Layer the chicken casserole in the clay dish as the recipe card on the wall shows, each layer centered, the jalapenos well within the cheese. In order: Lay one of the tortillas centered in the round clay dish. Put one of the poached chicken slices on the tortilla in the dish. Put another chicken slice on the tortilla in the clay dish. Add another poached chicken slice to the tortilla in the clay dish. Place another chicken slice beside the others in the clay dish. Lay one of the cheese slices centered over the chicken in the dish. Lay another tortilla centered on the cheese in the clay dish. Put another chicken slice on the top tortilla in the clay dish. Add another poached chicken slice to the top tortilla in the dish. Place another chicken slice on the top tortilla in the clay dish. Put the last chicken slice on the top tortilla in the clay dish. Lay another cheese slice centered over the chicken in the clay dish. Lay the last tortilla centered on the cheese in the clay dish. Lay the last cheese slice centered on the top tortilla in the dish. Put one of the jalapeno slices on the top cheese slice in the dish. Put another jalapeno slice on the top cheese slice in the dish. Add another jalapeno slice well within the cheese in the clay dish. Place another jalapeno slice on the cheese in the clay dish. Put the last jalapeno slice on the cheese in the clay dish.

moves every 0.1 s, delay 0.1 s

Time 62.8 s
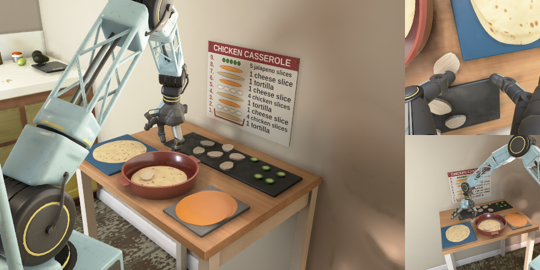C523 R474651575493599511446486583065t500455671i530625657m500543673r470625657e470516472

hold
R500500500
hold
hold
R495498495
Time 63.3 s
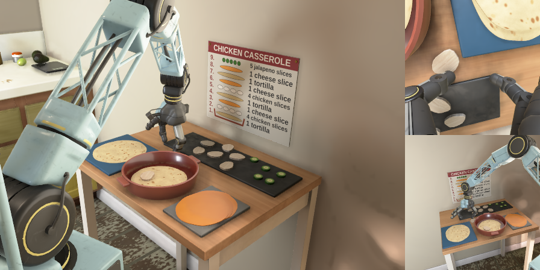C523 R475651576493599512446486583065t500455671i530625657m500543673r470625657e470517472

R490496491
R488498490
R490502491
R495503494
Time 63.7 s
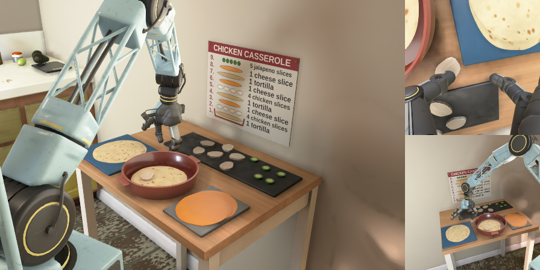C523 R471651572493599512446486583065t500455671i530625657m500543673r470625657e469514471

hold
hold
hold
hold
R500501500
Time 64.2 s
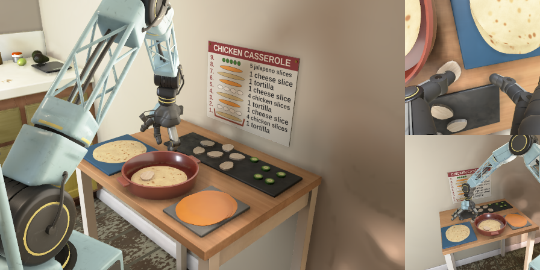C523 R470651571493599512446486583065t500455671i530625657m500543673r470625657e468513470

R500502500
R501502501
R504502503
R506501506
R507501507
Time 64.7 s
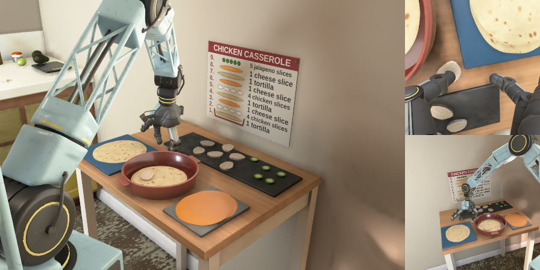C523 R471651572493599511446486583065t500455671i530625657m500543673r470625657e468514471

R508501508t500498501
R507501506
R505501504
R503501502
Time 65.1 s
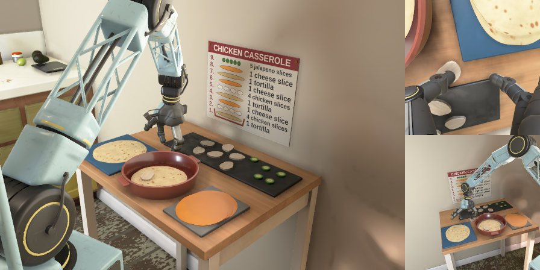C523 R473651575493599511446487583066t500454671i530625657m500543673r470625657e470516472

R502502501
hold
hold
hold
R501501502
